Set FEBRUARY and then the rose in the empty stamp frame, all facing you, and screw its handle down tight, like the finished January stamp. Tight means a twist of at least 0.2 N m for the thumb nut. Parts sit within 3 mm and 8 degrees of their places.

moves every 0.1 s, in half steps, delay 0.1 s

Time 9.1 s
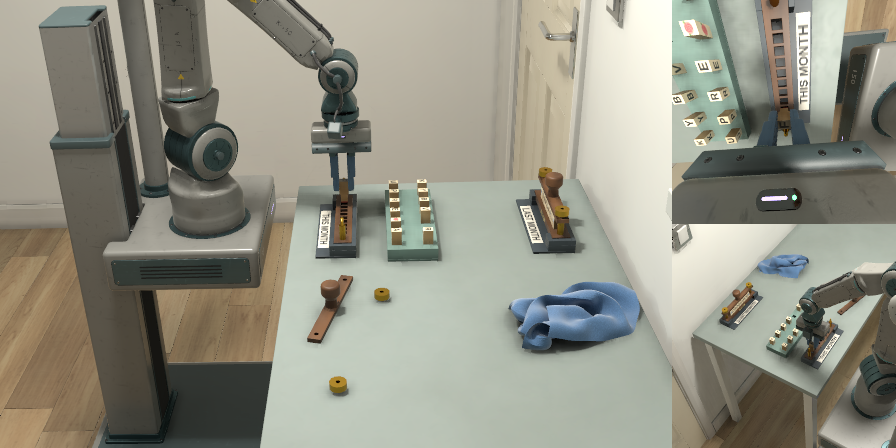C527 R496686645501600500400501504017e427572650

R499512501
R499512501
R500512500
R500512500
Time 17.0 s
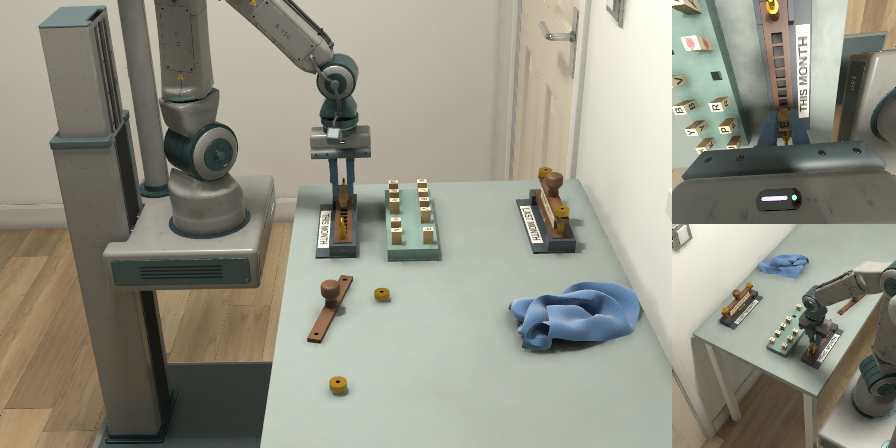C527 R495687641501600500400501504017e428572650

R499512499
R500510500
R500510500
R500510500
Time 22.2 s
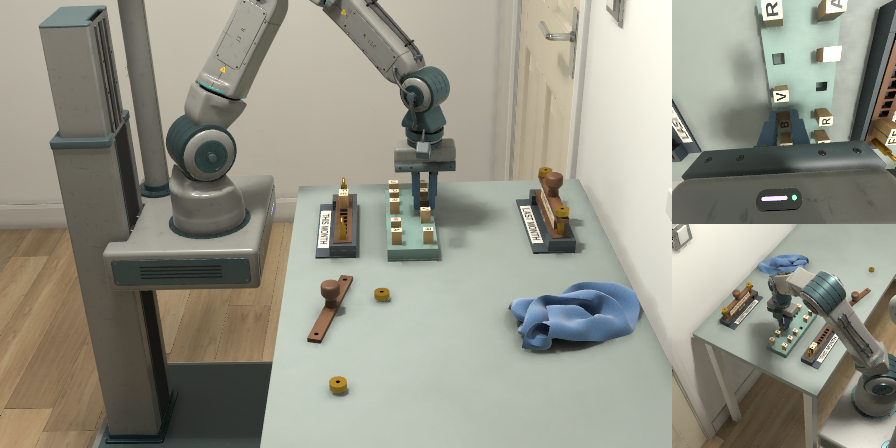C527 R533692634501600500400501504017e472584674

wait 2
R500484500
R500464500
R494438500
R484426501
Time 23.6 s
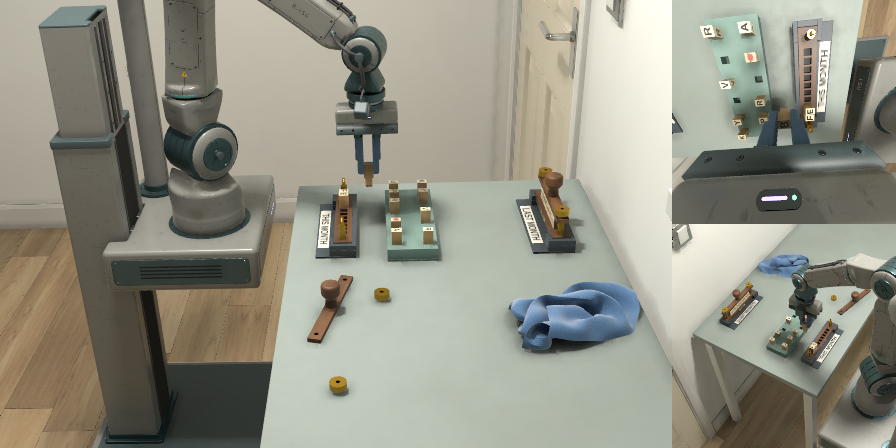C527 R505674636502600501400501504017e432572654

R451526504
R470540504
R486548503
R494542503
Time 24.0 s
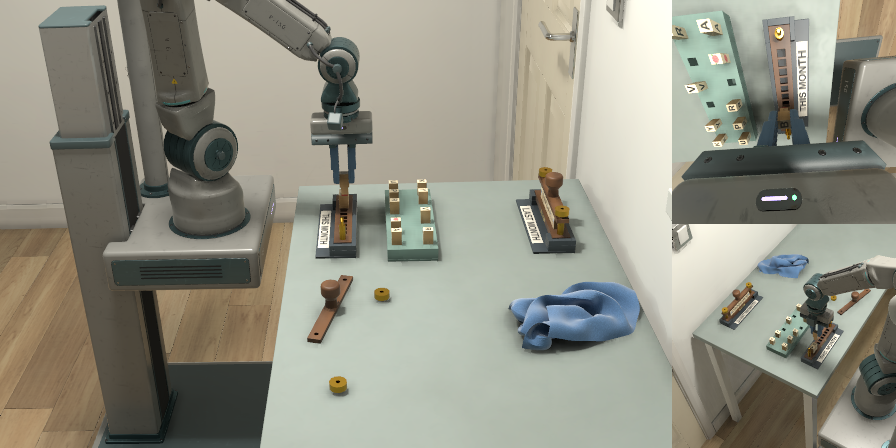C527 R495680637501600501400501504017e421573644

R499526501
R500510500499500499500
hold
hold
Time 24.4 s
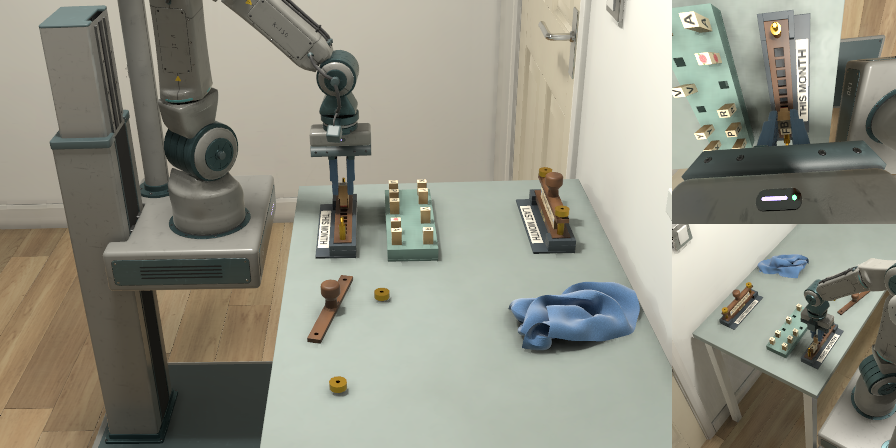C527 R495684637501600500400501504017e425572647

hold
R500502500
R501506501
R501508501
R501510501
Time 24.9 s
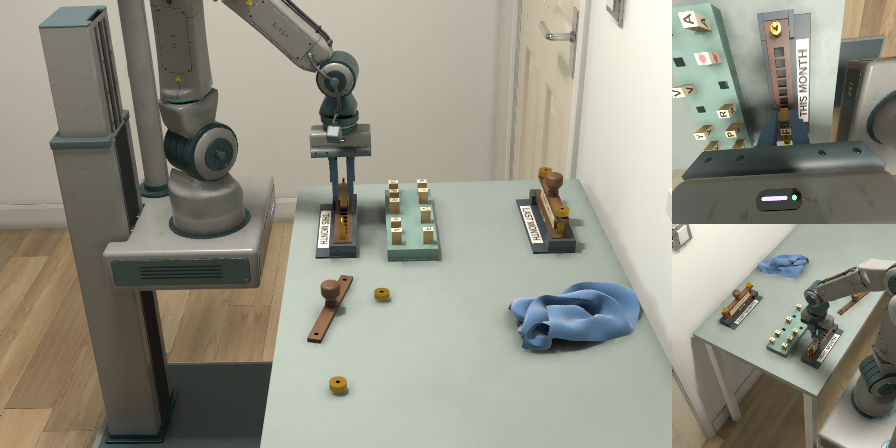C527 R495685637501600500400501504017e426572647

R500512500
R500514500
R500512500
R500512500
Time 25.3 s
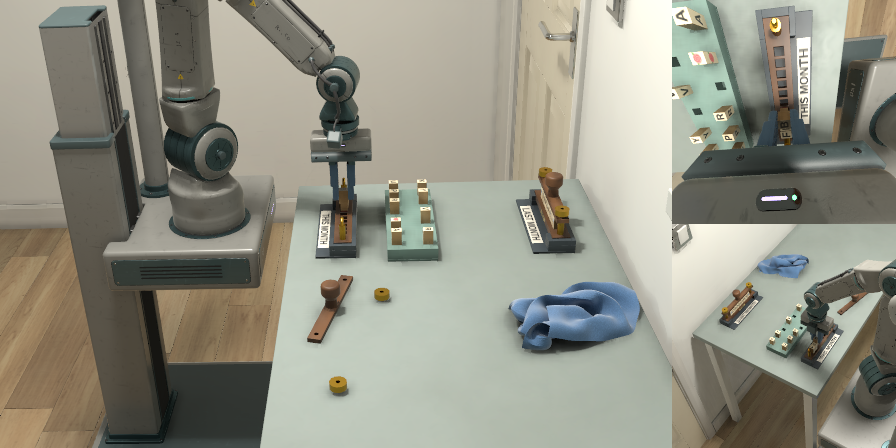C527 R495687637501600500400501504017e428572650

R500498500
hold
hold
hold
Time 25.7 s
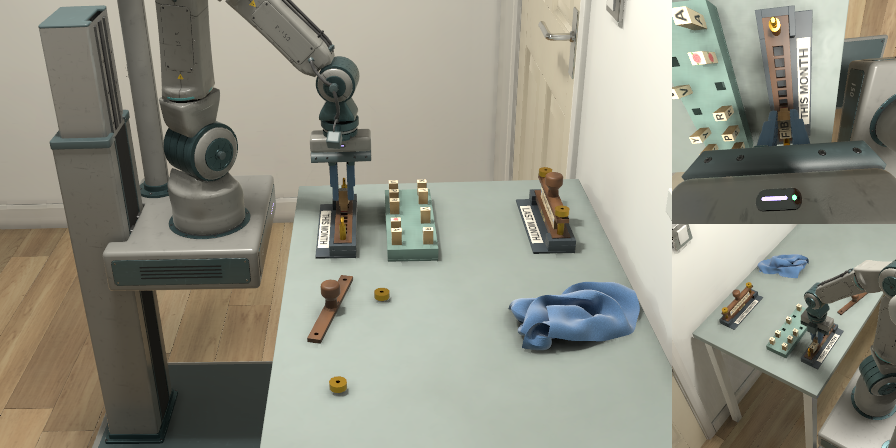C527 R495687637501600500400501504017e428572650

hold
hold
hold
R500504500
R500508500
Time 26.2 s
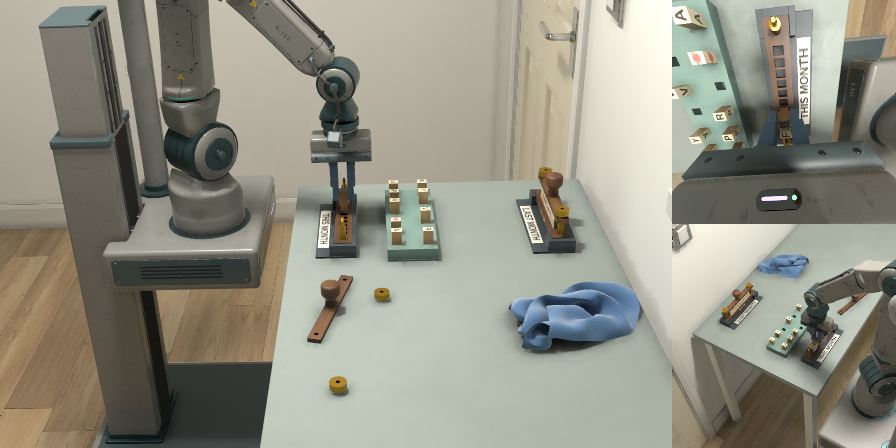C527 R495687637501600500400501504017e428572650

R500510500
R500510500
R500510500
R500510500
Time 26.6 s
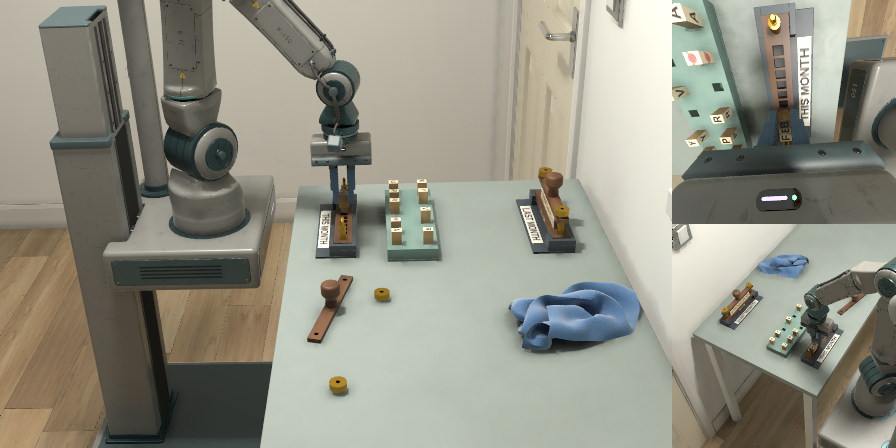C527 R495689637501600500400501504017e430572652

R500510500
R500510500
hold
hold
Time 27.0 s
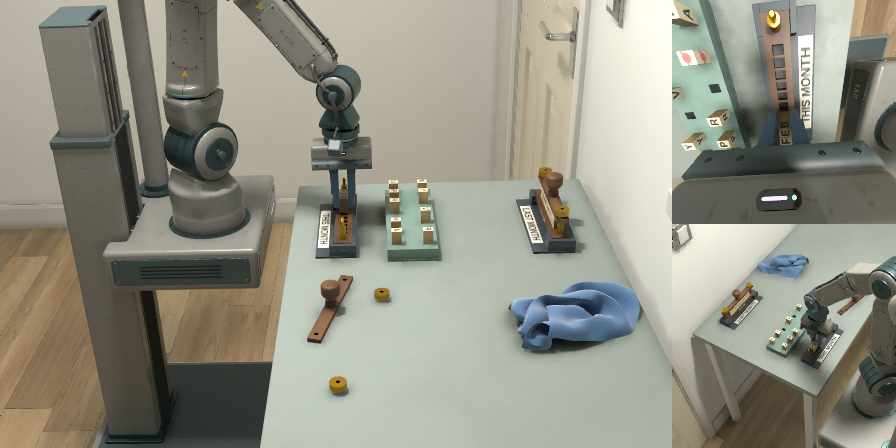C527 R495691637501600500400501504017e433572654

hold
R500500500500500500517
hold
hold
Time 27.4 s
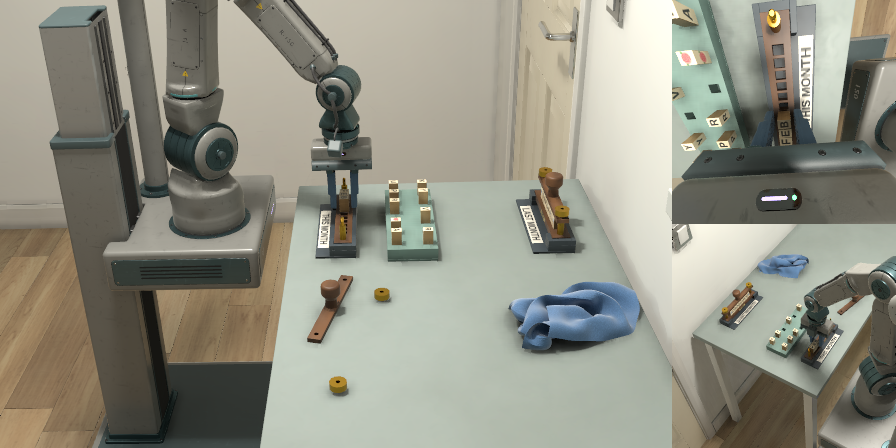C527 R495691637501600500400501504034e433572654

hold
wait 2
R500484500
R500468500
R507454499
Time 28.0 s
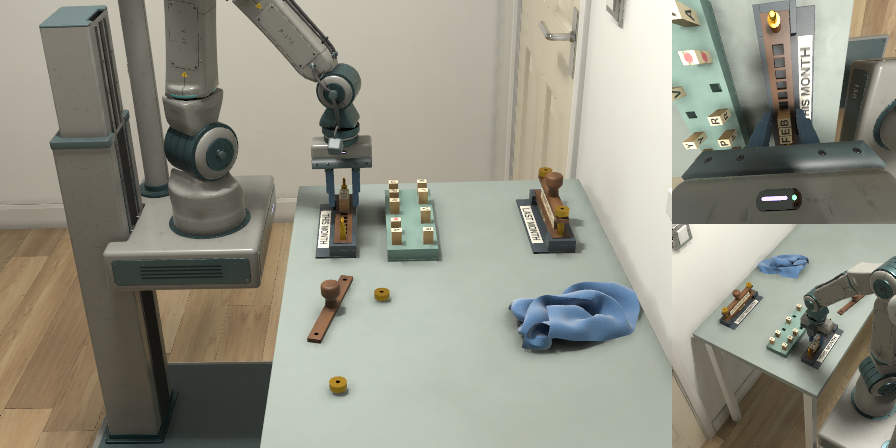C527 R496690638501600500400501504034e432572653

R517452497
R534462497
R551478494
R575494493
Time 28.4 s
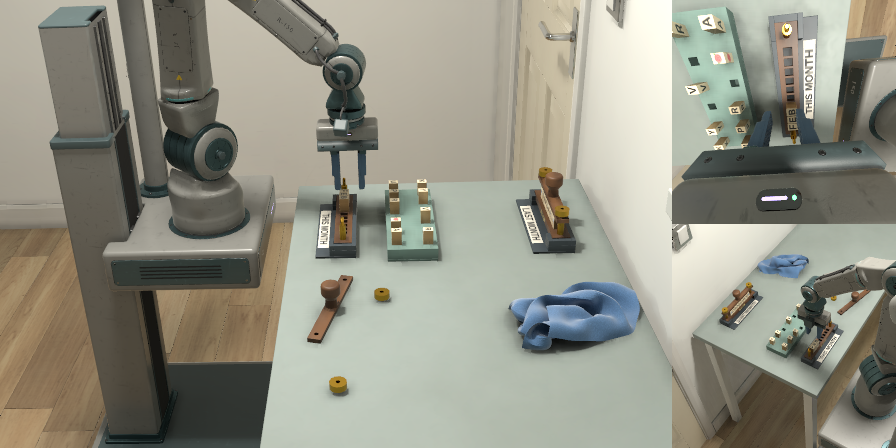C527 R500681637501600500400501504034e427572649

R590502491
R582508491500498500500
R561512493
R534518494
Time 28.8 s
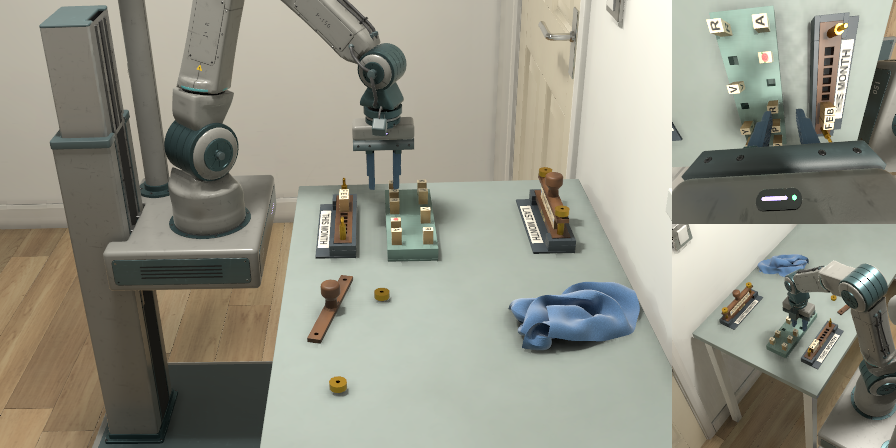C527 R516682635501600500400501503034e447574667

R517522497
R507516499
hold
R500500500
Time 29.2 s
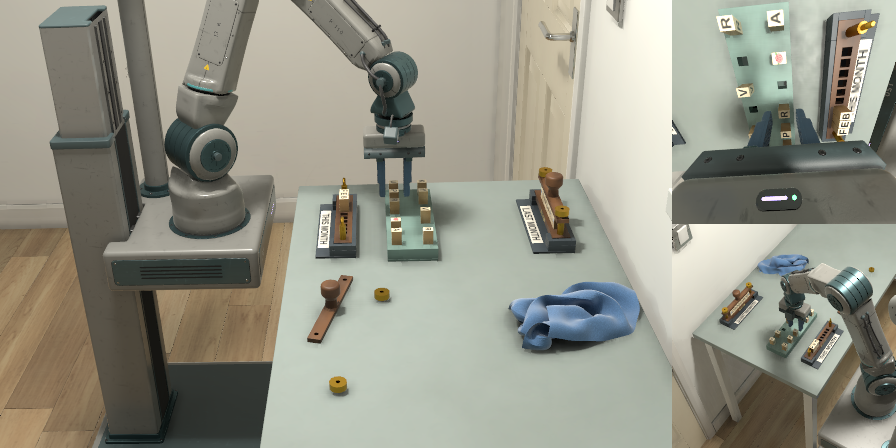C527 R519685634501600500400501503034e456577671

hold
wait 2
R500510500
R500522500500502500500
R500530500e526510514
